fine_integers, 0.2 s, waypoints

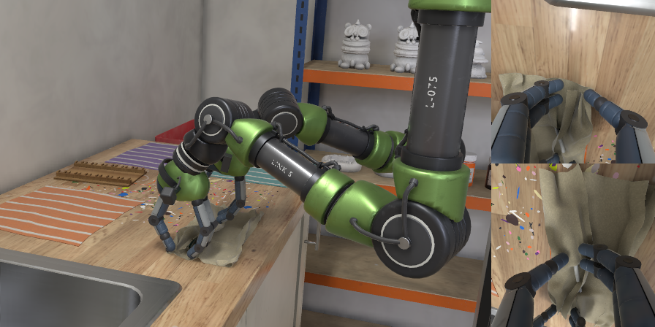R 444 -29 941, 21 0 -98, -95 -25 -21, 13, tips 0 -15 144, 12 16 146, -12 16 146. L 446 114 928, -1 0 -100, 100 1 -1, 27, tips 0 23 146, 12 -21 147, -12 -21 147. Base. Camera 86 950 1330, 28 -92 -27, -95 -30 5
44387,-2944,94089,-23640,18393,-2532,1318,0,-1463,14406,1152,1552,14568,-1151,1577,14566,44618,11364,92796,-22059,-22273,170,2712,0,2318,14553,1152,-2090,14655,-1151,-2118,14682,0,0,0

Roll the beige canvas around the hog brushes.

44408,-2959,93496,-23625,18385,-2545,2008,0,-1905,14577,1151,1833,14671,-1152,1818,14693,44645,11384,92699,-22051,-22263,197,2722,0,2358,14617,1151,-2151,14703,-1151,-2166,14719,1,-1,0
